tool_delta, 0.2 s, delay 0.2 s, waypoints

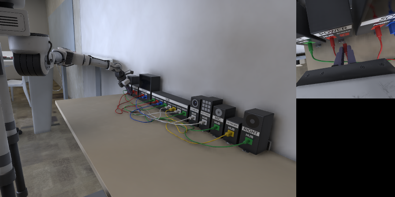R -125 325 1410, 44 85 28, 55 0 -84, 11. Base. Camera 380, 1 25 97, 100 -4 0

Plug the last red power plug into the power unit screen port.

R505505503500500500489 B501500500
